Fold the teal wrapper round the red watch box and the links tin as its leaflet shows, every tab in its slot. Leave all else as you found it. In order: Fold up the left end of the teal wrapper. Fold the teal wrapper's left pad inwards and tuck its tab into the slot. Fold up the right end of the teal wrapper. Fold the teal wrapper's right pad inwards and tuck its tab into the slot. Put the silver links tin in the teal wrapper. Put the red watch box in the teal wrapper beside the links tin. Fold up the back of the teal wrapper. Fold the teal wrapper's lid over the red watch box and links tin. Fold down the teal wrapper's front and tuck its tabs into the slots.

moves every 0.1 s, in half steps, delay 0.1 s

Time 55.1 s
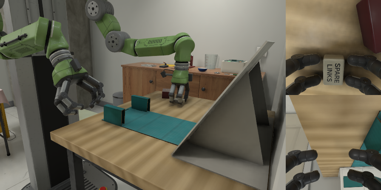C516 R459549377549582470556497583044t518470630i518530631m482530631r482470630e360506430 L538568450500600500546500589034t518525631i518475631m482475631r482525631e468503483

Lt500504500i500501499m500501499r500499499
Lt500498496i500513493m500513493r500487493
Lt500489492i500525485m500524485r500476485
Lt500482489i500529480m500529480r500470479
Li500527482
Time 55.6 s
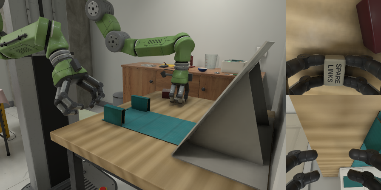C516 R459549377549582470556497583044t518470630i518530631m482530631r482470630e360506430 L538568450500600500546500589025t518522629i518481629m482480629r482521630e468503483

Lm500528482
hold
hold
L495466498
L491434495
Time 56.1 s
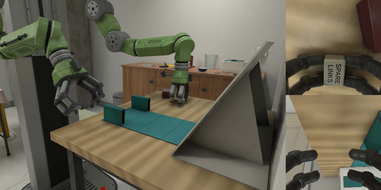C516 R459549377549582470556497583044t518470630i518530631m482530631r482470630e360506430 L538566450500600500546500589025t519522629i518481629m482480630r482521630e468503483

L487420491
L480428485
L471452476500508500500
L462476469500520500500
L443492456501540502500
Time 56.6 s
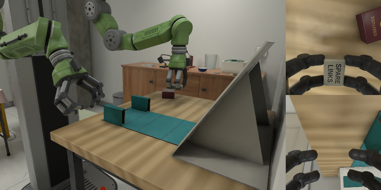C516 R459549377549582470556497583044t518470630i518530631m482530631r482470630e360506430 L533552446501600500549500587025t519522629i518481629m482480630r482521630e466502482

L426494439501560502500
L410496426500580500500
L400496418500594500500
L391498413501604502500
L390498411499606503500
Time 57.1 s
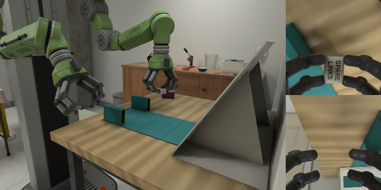C516 R459549377549582470556497583044t518470630i518530631m482530631r482470630e360506429 L512551428501600501593499538008t518515626i518491625m482480630r482521630e458502481

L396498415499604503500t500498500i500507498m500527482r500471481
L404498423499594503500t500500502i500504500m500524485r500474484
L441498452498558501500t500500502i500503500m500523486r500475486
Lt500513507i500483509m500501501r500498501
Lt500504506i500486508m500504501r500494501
